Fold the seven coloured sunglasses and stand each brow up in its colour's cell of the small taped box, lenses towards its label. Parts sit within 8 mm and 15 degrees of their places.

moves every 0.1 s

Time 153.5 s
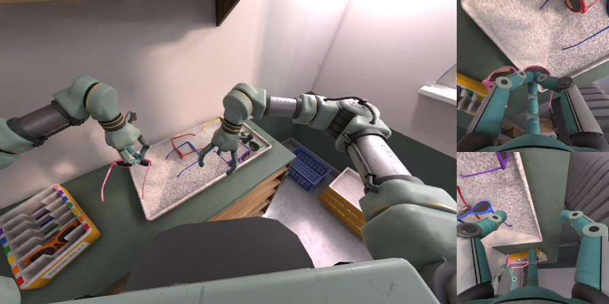C550 R488614336469594486491483402096t500444647i548528647m451528647e576563331 L418611338500600500582500558001t500507645i507498645m490494646e372562284

L516499485499445500500
R501499499 L516498485500445500500
L516498485500445500500
L516499485500444501500
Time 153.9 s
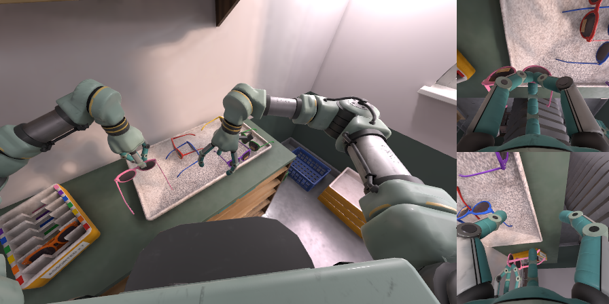C550 R488614336469594486491483402096t500444647i548528647m451528647e576564332 L422611334500600500539500592001t500507645i507498645m490494646e373566284

L516499485499444500500
L516499485499444500500e504506505
L516498485500444500500e504504505
R501499498 L516498485500444501500e503501505
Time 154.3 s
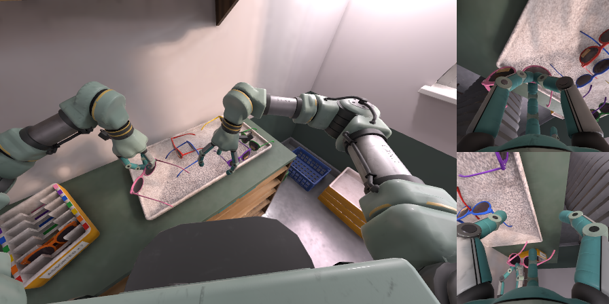C550 R488614336469594486491483402096t500444647i548528647m451528647e576563332 L427610328500600500470500595001t500507645i507498645m490494646e374568286

L516498485500445500500e506503506
L516498485500445500500e504500505
L516499485500444500500e504501505
R501500499 L516499485500444500500m518512487e505501506
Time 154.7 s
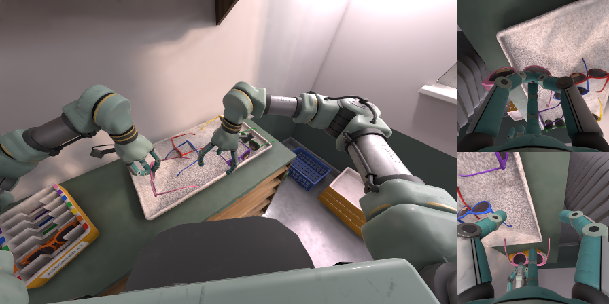C550 R488613336469594486491483402096t500444647i548528647m451528647e576563332 L432610325500600500424500565001t500507645i507498645m490494646e375568287

L515499485500444500500e506503506
L515498485499445500500e506504506
L515498485499447500500e507503507
L514499487500452500500e506503506
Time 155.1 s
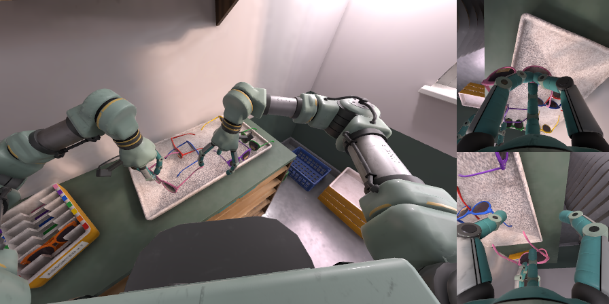C550 R488614336469594486491483402096t500444647i548528647m451528647e576563332 L437610320500600499400500502001t500507645i507498645m490494646e377569289

L512499489500460500500e506501506
R500499499 L508499492500470500500e504500504
L505498494500481500500e503498503
L503498496500490500500e502498502
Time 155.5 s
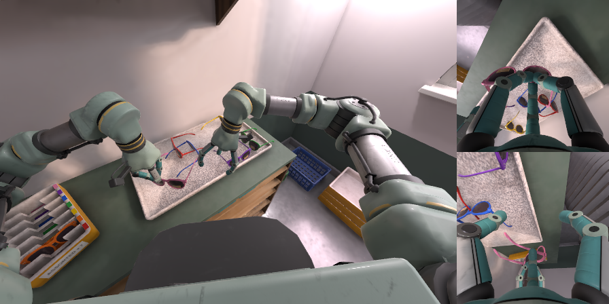C550 R488614336469594486491483402096t500444647i548528647m451528647e575563332 L440610317500600500405500469001t500508645i507498645m490494646e378569290

Le500496501
hold
hold
hold
hold
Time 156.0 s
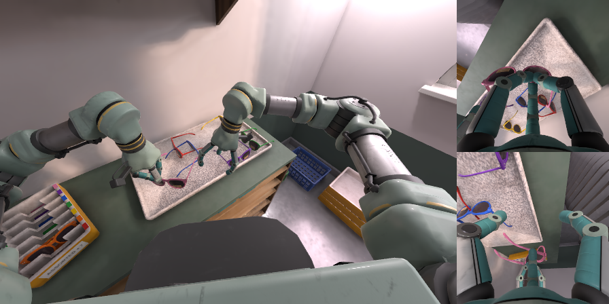C550 R488613336469594486491483402096t500444647i548528647m451528647e575563332 L440610317500600500406500467001t500507645i507498645m490494646e378568290

R497507496
R492516494
R481520494500501500500
R471517496500502500500
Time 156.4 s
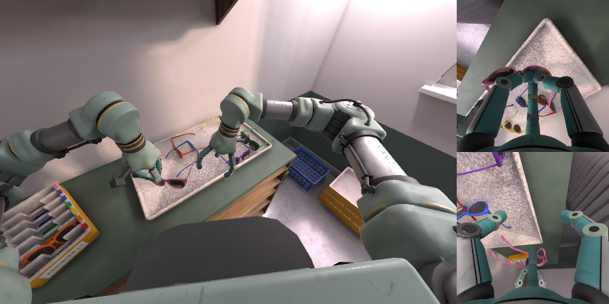C550 R485617335469594486491483402096t500444647i548528647m451528647e573566332 L440610317500600500406500467001t500508645i507498645m490494646e378568290

R461510495
R457503492 L500499499
R459498483
R465495476
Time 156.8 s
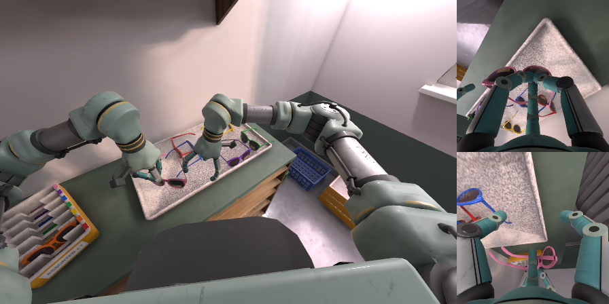C550 R472620333469594487490483402096t500444647i548528647m451528647e561568333 L440610317500600500406500467001t500508645i507498645m490494646e378568290

R476495474
R486495478
R494496490
R498496504
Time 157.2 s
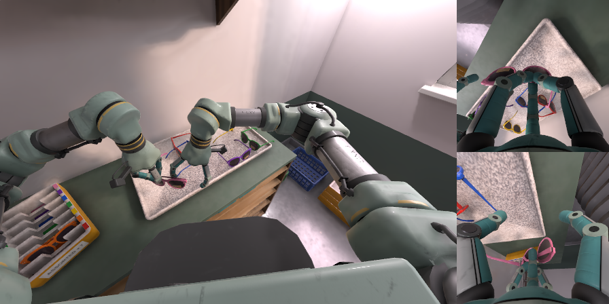C550 R466619326469594487490483402096t500444647i548528647m451528647e554568334 L440610317500600500406500467001t500508645i507498645m490494646e378568290

R498491524
R494486540
R478482545
R460484539
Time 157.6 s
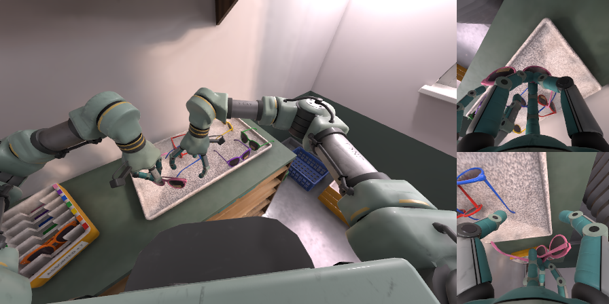C550 R464616334469594487490483402096t500444647i548528647m451528647e551564334 L440610317500600500406500467001t500508645i507498645m490494646e378568290

R445488527
R441495517
R451505508
R466514502
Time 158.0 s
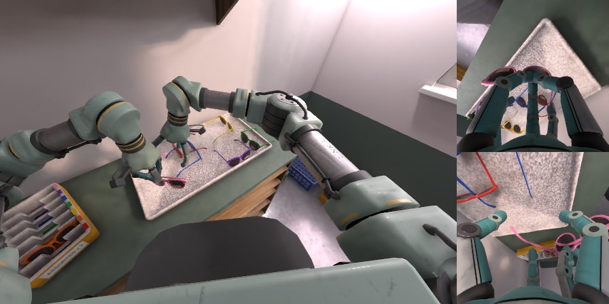C550 R445614344469594486490482402096t500444647i548528647m451528647e531561331 L440610317500600500406500467001t500508645i507498645m490494646e378568290

R489519497
R508517494
R529511491
R544505488 Lm518513487
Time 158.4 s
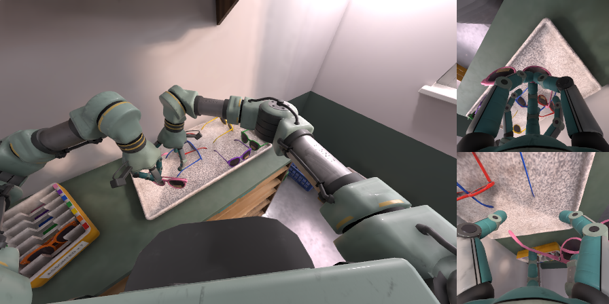C550 R444620343469594487490483402096t500444647i548528647m451528647e531565331 L440610317500600500406500467001t500508645i507498645m490494646e379568290

R551500480
R549497471
R538496464
R526496462500500500500
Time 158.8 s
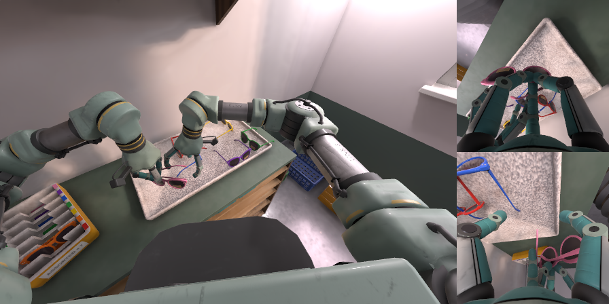C550 R459620335468594487490483402096t500444647i548528647m451528647e547566334 L440610317500600500406500467001t500508645i507498645m490494646e378568290

R514496467
R506497476
R502498486
hold
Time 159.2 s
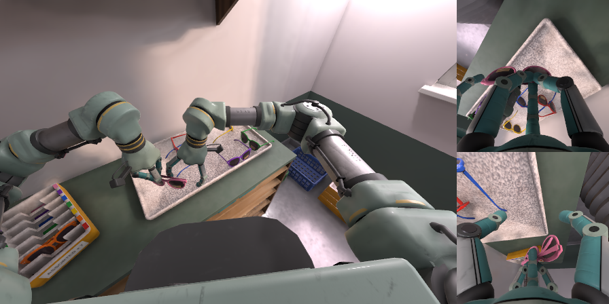C550 R462619327468594487489483402096t500444647i548528647m451527647e551567334 L440610317500600500406500467001t500508645i507499645m490494646e378568290

hold
hold
R503498501m501502500
R505497505
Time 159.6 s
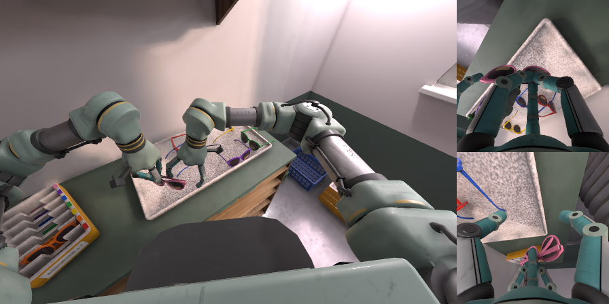C550 R463619326468594487489483402096t500444647i548528647m451527647e551567334 L440610317500600499406500467001t500508645i507499645m491494646e378568290

R510496513 L499499499500499500500
R515495519 L494499498500497500500
R522494519m499500500 L481500496500494500500
R529493515m499499500 L466501494500491500500
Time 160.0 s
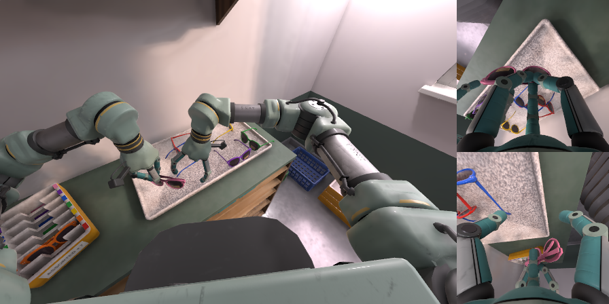C550 R466618332468594487490483402096t500444647i548528647m452529647e555566334 L438610317500600499407500465001t500508645i507499645m491494646e376568288

R537493511 L446503491500486500500t500487493
R543492508 L430504488500482499500
R549492506 L416505487500478499500
R553492506500499500500 L410505486500476500500
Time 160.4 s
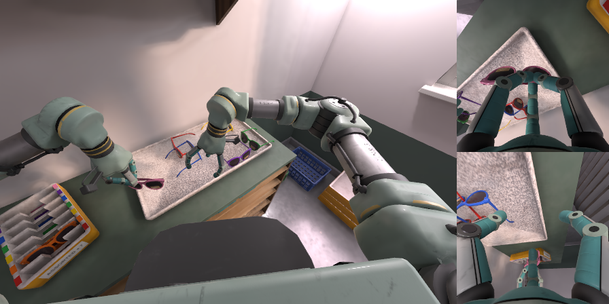C550 R479616335468594487490483402096t500444647i548528647m452528647e567564333 L417612314502600499414501448001t500508646i507499645m491494646e364568269

R555492506 L407505486499475500500
R556492507 L407505486499475500500
R555492507 L407505486499475500500
R555492507 L406505485500475500500
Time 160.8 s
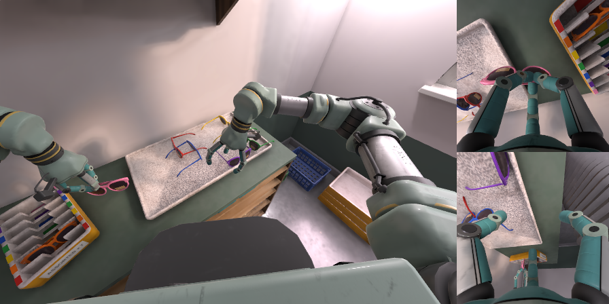C550 R497614338468594487490483402096t500444647i548528647m452528647e584562329 L386614309503600499433501426001t500508646i507499645m491494646e356563246

R554492507 L406505485500476500500
R555492506 L406505485500476500500t500487492m517513488
R555492506500499500500 L406506486499476500500
R555492507 L406506486499475500500
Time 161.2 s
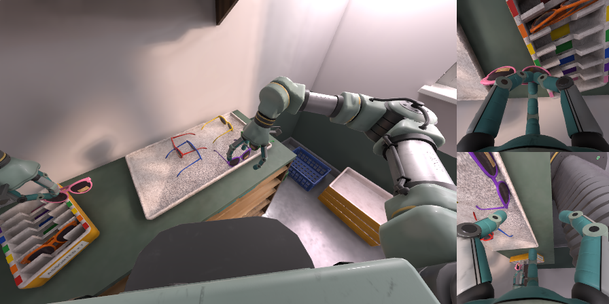C550 R515611341468594487490483402096t500444647i548528647m452528647e599560323 L355616304504600499456501410001t500508645i507499645m490495646e355559234

R553492507 L409505486499476501500
R551493506 L414505487499477501500
R543494505 L427504489499481501500
R535495504 L442503492499484500500
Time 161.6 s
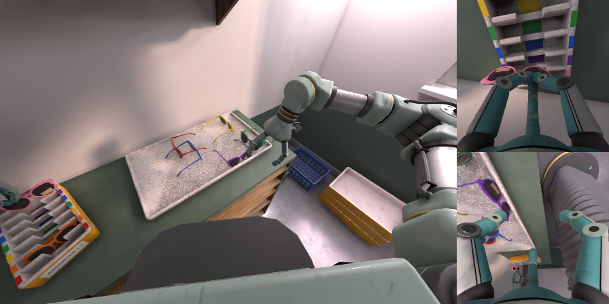C550 R531609344468594487491483402096t500444647i548528647m452528647e610557315 L326619300505600499481500402001t500508645i507499645m490495646e355560237

R523496502 L463501494499490501500
R514497501 L480500497500494501500
R507498500 L493499499
hold
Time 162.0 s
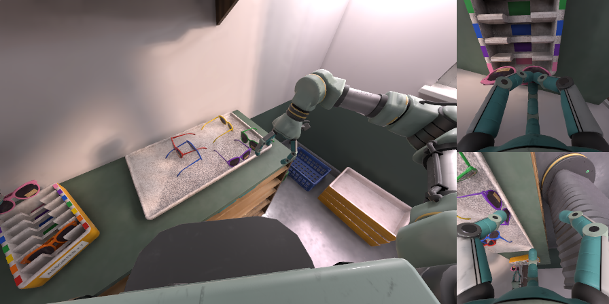C550 R537608345468594487491483402096t500444647i548528647m452528647e614557312 L316619298505600499490499401001t500508645i507499645m490495646e356562242

hold
hold
hold
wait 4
L502500499
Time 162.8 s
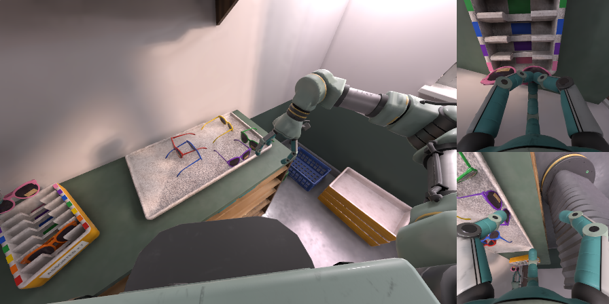C550 R537608345468594487491483402096t500444647i548528647m452528647e614557313 L315619298504600499490499400001t500508645i507499645m490495646e356562242

L503502499t500486492m516513489
L504509499
L504516499500499500500
L503524498
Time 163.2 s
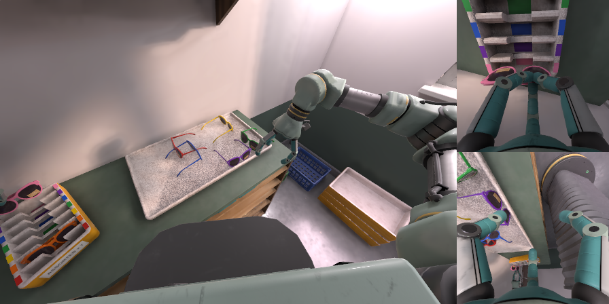C550 R537608345468594487491483402096t500444647i548528647m452528647e614557313 L316621298504600499490499400001t500507645i507498645m490495646e356563242

L502529498
L502529498
L502526499t500489494i487506492m513510492
L502518499t500496498i496502498m504503498
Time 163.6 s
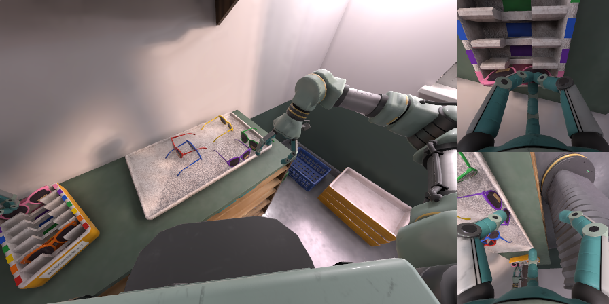C550 R537608345468594487491483402096t500444647i548528647m452528647e614557313 L316631298505600499491499400001t500507645i507498645m490495646e356566242

L501510499t500501500i501500500m499500500
Lt500502500i502499500m498499500
Lt500503500i503498500m498499500
Lt500504500i503498500m497498500
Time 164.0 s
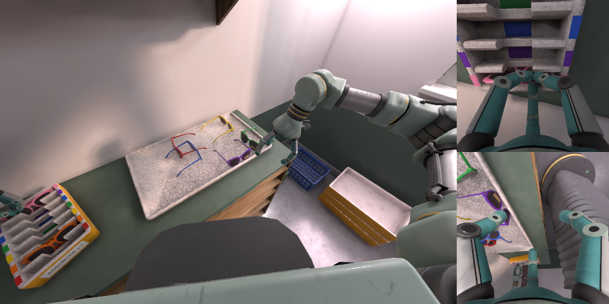C550 R537608345468594487491483402096t500444647i548528647m452528647e614557313 L316635298504600499491499400006t500510646i509497646m488493647e356567243

Lt500508500i507495500m494496499
Lt500508501i507495501m495497500
Li506495501m498499500
hold
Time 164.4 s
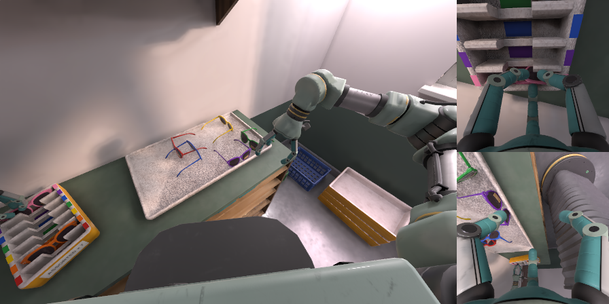C550 R537608345468594487491483402096t500444647i548528647m452528647e614557313 L316635298504600499491499400020t500518646i515492646m483490646e356567243

Lt500503500
L502497499t500502500
L502493499t500503500i501499500m499499500
L503483499t500509500i508495500m492495500
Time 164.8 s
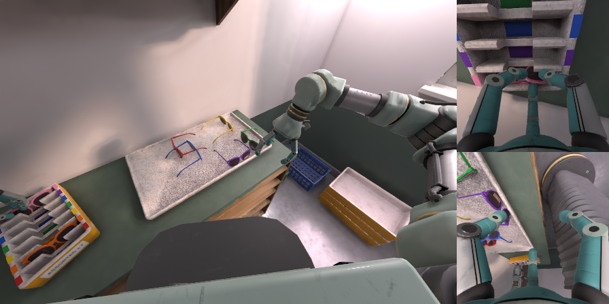C550 R537608345468594487491483402096t500444647i548528647m452528647e614557313 L316634298504600499491499400023t500520646i517491647m483491646e356567243

L505470500500501500500t500516500i514491500m486492500
L514463504500502500500
L525463510501505500500t500508500
L542472519501507500500
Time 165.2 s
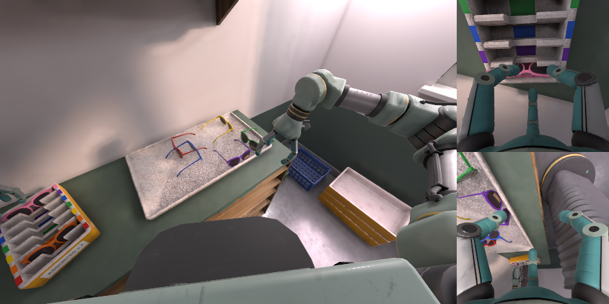C550 R537608345468594487491483402096t500444647i548528647m452528647e614557313 L319625300504600499489499401053t500535646i530483647m471483646e356563241

L557482527501510500500
L570491533500512500500
L578496536500513500500e503504520
L582498537500513500500e505507526
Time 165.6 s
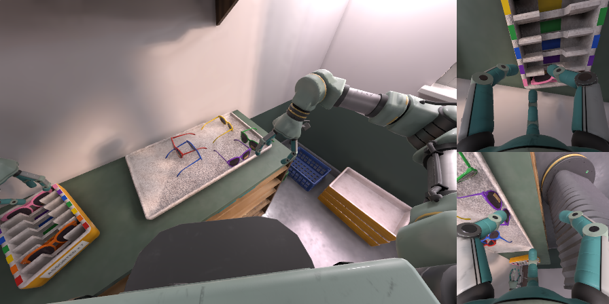C550 R537608345468594487491483402096t500444647i548528647m452528647e614557313 L339621310504600499477500403055t500535646i531482647m470483646e356563243

L583498538501514500500e508511533
L582498538501514500500e511514541
L582498538501514500500
L582499538501514500500
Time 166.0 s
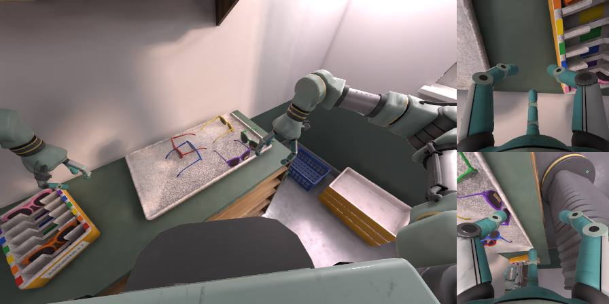C550 R537609345468594487491483402096t500444647i548528647m452528647e614557313 L366621323503600499462500408055t500535646i531482647m470483646e358567254

L582498539501514500500
L583498538501514500500
L582498538501514500500
L582498538501514501500
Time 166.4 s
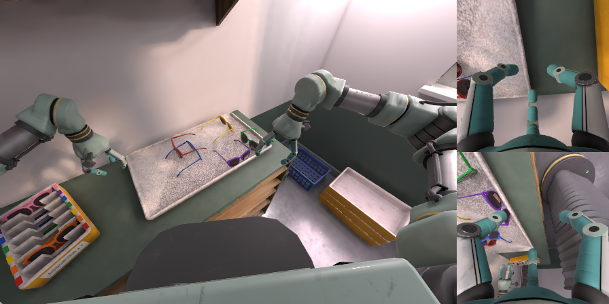C550 R537609345468594487491483402096t500444647i548528647m452528647e614557312 L389621335502600499449501414055t500535646i531482647m470483646e366571272

L582498538501514501500
L582498539501514501500
L582498538501514500500
L582498538500514500500
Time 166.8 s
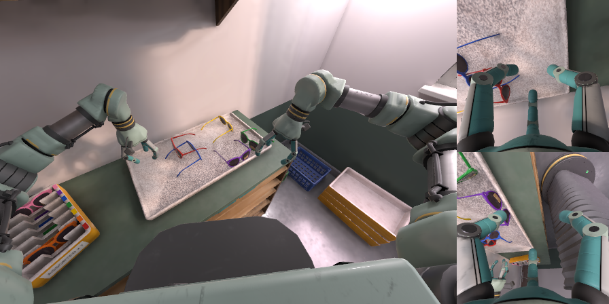C550 R537609345468594487491483402096t500444647i548528647m452528647e613557312 L415621349501600499436500423055t500535646i531482647m470483646e380573292

L581498538501514500500
L580498537501514501500e568489550
L577498536501513501500e570487544
L569498532501512501500
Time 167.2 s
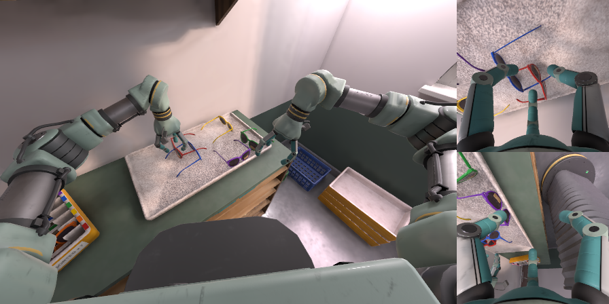C550 R537609345468594487491483402096t500444647i548528647m452528647e613557312 L445620363500600499423500436055t500535646i531482647m470483646e401570309

L557498526501510500500
L540499518501507500500
L524498511501504500500
L511499504
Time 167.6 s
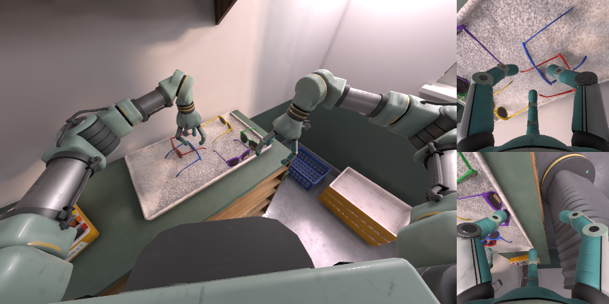C550 R537609344468594487491483402096t500444647i548528647m452528647e613556312 L460620371500600499418499443055t500535646i531482647m470483646e416567316

hold
hold
hold
hold
hold
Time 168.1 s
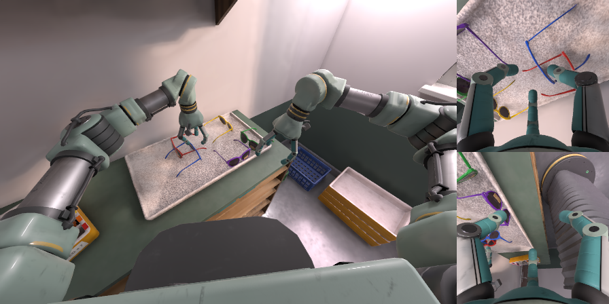C550 R537609345468594487491483402096t500444647i548528647m452528647e613556312 L462620372500600500417500444055t500535646i531482647m470483646e418567317

hold
L498499498
L496499498
hold
L497499498
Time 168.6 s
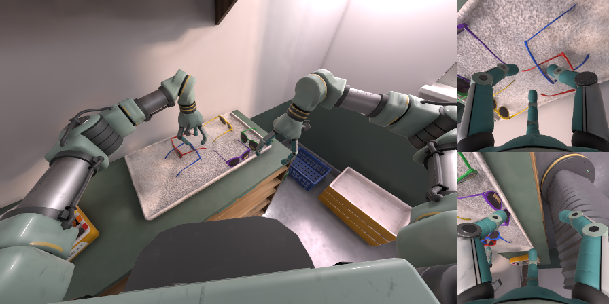C550 R537609345468594487491483402096t500444647i548528647m452528647e613557312 L461620372500600500417500444055t500535646i531482647m470483646e417567317

hold
hold
L499501495t500495500i495503500m504502500
L500505493t500489500i489506500m510506500
L500516490t500489500m510506500
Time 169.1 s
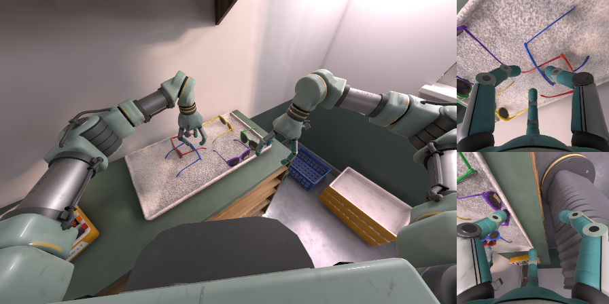C550 R537609345468594487491483402096t500444647i548528647m452528647e613557312 L461621371500600500417500444042t500529646i525485647m475485647e417568316

L500526491t500495500i495503500m504502500
L499534493t500495500i495503500m505502500
L499535495t500496500i495503500m504502500
L499527497t500495500e504514498
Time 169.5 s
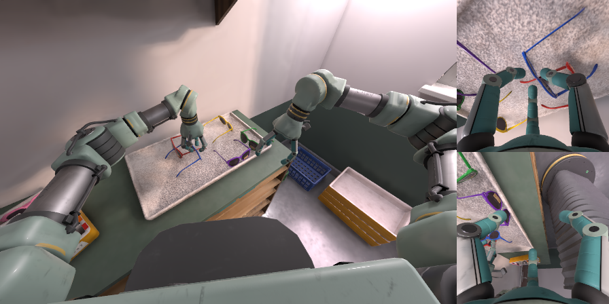C550 R537609345468594487491483402096t500444647i548528647m452528647e613557312 L461632369500600500417500444028t500522646i519489647m481488647e416575315

L500517498t500495500i495503500m504503500e503506499
L500508499t500495500i495503500m504503500
Lt500495500i495503500m504503500
Lt500495500i495503500m505503500
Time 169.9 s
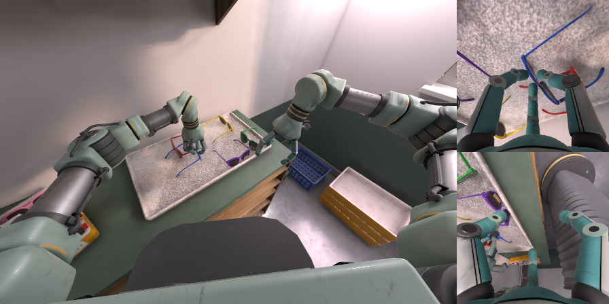C550 R537609345468594487491483402096t500444647i548528647m452528647e613557312 L461636369500600500417500444018t500517646i514492647m484491647e416576314

Lt500495500i495503500m505503500
Lt500495500i495503499m505503500
Lt500495500i495503499m505503500
L499498498t500499500i498501499m502501499
